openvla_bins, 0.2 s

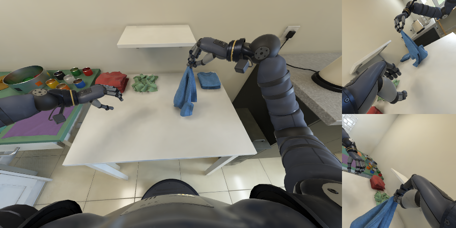R 79 -199 450, -51 22 83, -68 -70 -23, 0, tips 16 40 125, 21 50 126, 5 48 126, -12 47 122, -28 49 110. L -255 -50 524, 41 30 86, -72 68 11, 46, tips 15 -16 124, 21 -78 125, 4 -77 125, -13 -78 122, -28 -80 109. Base. Camera 561, 0 -60 -80

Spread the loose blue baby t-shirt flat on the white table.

125 121 114 131 122 130 1 128 128 128 128 128 128 128 128 128 128 128 128 128 128 128 128 128 128 128 128 128 123 128 128 128 128 128 128 128 128 128 128 128 128 128 128 128 128 128 128
